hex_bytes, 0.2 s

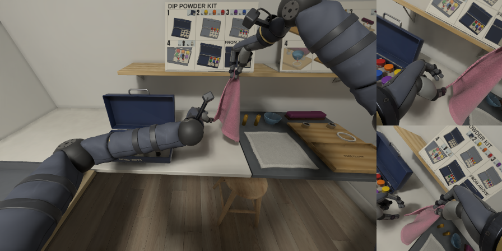R 169 135 498, -7 99 16, -38 -17 91, 0, tips 12 40 125, 23 48 124, 7 52 127, -10 43 56, -22 42 51. L 83 300 469, 69 48 54, 60 5 -80, 26, tips 15 -26 124, 24 -67 125, 6 -68 125, -10 -40 66, -21 -39 60. Base. Head -4 36. Camera 498, 0 59 81, 100 0 0

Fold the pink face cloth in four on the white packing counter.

800800800800800800FFF80080080080080080080080080080080080080080080080B8278F4903852780BA7800800800800800800800800800800800800800800800800800800800800
